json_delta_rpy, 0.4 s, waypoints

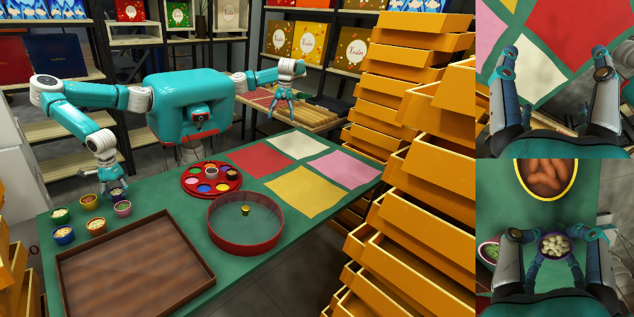R 328 -475 35, 0 1 -100, -57 82 1, 49, tips 0 -30 123, 31 0 123, 0 32 123, -31 0 123. L 381 290 210, 0 0 -100, 0 -100 0, 126, tips 0 73 123, 73 0 123, 0 -73 123, -73 0 123. Base. Camera 1176 -560 648, -68 52 -52, 59 81 4

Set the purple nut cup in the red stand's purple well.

{"right": {"position": {"x": -0.2, "y": 0.1, "z": 36.6}, "grip": 0.27, "thumb": {"thumb_x": 0.0, "thumb_y": 9.5, "thumb_z": -3.1}, "index": {"index_x": -11.9, "index_y": 0.0, "index_z": -3.4}, "middle": {"middle_x": 0.0, "middle_y": -13.5, "middle_z": -4.2}, "ring": {"ring_x": 11.5, "ring_y": 0.0, "ring_z": -3.4}}, "left": {"position": {"x": -0.1, "y": 0.0, "z": 0.0}}, "base": {"forward": 0.3, "left": 0.0, "turn_left": 0.0}}
